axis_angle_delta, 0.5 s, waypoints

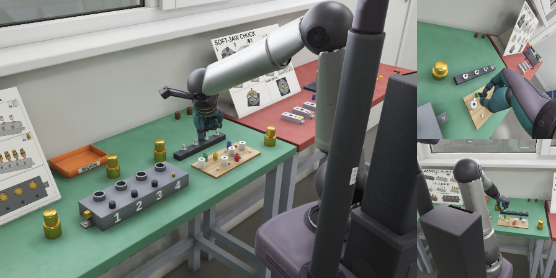R 474 116 86, 0 0 -100, 77 -63 0, 4, tips 15 32 124, 16 58 126, 7 44 66, -10 41 59, -21 40 53. Base. Camera -491 683 644, 77 -47 -44, -51 -86 2

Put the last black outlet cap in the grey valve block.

position: -6.4 11.4 -0.3; rotation: 0.01 0.00 1.00 29.0; gripper: 0.0; thumb: 0.1 0.7 -0.2; index: 0.1 -0.7 -0.2; middle: 0.0 0.0 0.0; ring: 0.0 -0.1 0.1; little: 0.0 -0.1 0.1
base: 0.0 0.0 0.0
